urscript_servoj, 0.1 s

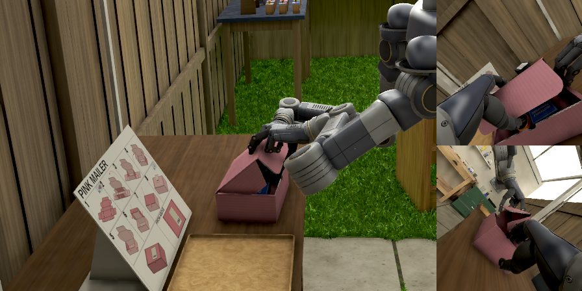R joints 65 25 -50 78 99 -92 -101, 453 -176 851, 32 63 -71, -3 76 65, 50, tips 15 14 124, 21 79 125, 4 79 125, -13 80 122, -28 82 109. L joints 18 62 -106 117 -10 -97 92, 445 -11 920, 51 -5 -86, -85 8 -52, 77, tips 15 -4 124, 24 -96 126, 6 -96 125, -10 -43 56, -22 -42 51. Torso joints 543. Base. Camera 303 1637 1595, 16 -92 -36, -99 -14 -7
servoj([1.1286, 0.4362, -0.8809, 1.3617, 1.7322, -1.6089, -1.7681]) # right
rq_move(123) # right
set_thumb([0.015, 0.014, 0.124]) # right
set_index([0.021, 0.079, 0.125]) # right
set_middle([0.004, 0.079, 0.125]) # right
set_ring([-0.013, 0.080, 0.122]) # right
set_little([-0.028, 0.082, 0.109]) # right
servoj([0.3188, 1.0758, -1.8451, 2.0467, -0.1755, -1.6928, 1.6121]) # left
rq_move(50) # left
set_thumb([0.015, -0.004, 0.124]) # left
set_index([0.024, -0.096, 0.126]) # left
set_middle([0.006, -0.096, 0.125]) # left
set_ring([-0.010, -0.043, 0.056]) # left
set_little([-0.022, -0.042, 0.051]) # left
set_torso([0.543])
set_base([0.000, 0.000, 0.0000])

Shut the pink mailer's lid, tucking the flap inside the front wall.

servoj([1.1238, 0.4403, -0.8871, 1.3508, 1.7113, -1.6053, -1.7783]) # right
rq_move(163) # right
set_index([0.021, 0.057, 0.121]) # right
servoj([0.3220, 1.0931, -1.7612, 2.0310, -0.0214, -1.6602, 1.5607]) # left
rq_move(40) # left
set_thumb([0.015, 0.000, 0.124]) # left
set_index([0.024, -0.100, 0.126]) # left
set_middle([0.006, -0.100, 0.125]) # left
set_ring([-0.010, -0.043, 0.057]) # left
set_base([0.000, 0.000, -0.0001])
